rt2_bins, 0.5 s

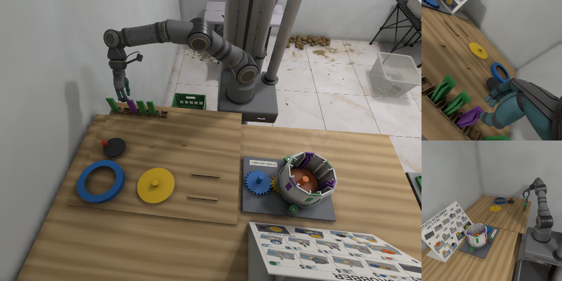R 240 -487 967, 0 0 -100, 100 -2 0, 20, tips 12 23 104, 20 55 105, 5 55 105. Base. Camera 830 -87 1621, -53 -4 -85, -8 100 0

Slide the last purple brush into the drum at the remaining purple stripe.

0 128 127 109 128 128 128 193 128 128 128 128 128 128 128 128 128 128 128 128
